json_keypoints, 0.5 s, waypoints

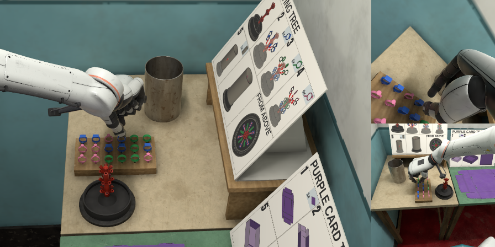R 671 58 85, 24 -5 -97, 53 85 9, 2, tips 21 49 176, 23 83 178, 9 62 106, -14 57 94, -31 56 85. Base. Camera 134 -906 1157, 44 57 -69, 83 -56 6
{"arm": {"points": [642.8, 63.7, 201.9, 665.3, 49.0, 84.5, 676.7, 67.3, 86.4], "thumb": [21.2, 49.3, 176.4], "index": [22.7, 82.7, 177.9], "middle": [8.7, 61.9, 105.5], "ring": [-14.0, 56.8, 93.9], "little": [-30.6, 55.8, 84.7]}, "base": [0.0, 0.0, 0.000]}

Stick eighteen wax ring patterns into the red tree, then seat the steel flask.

{"arm": {"points": [643.1, 63.6, 176.0, 665.5, 48.8, 58.6, 677.1, 67.3, 60.5], "thumb": [21.3, 49.7, 176.5], "index": [22.6, 83.3, 178.0], "middle": [8.6, 61.7, 106.2], "ring": [-14.1, 56.4, 93.9], "little": [-30.3, 55.7, 85.2]}, "base": [-0.2, -0.1, 0.000]}
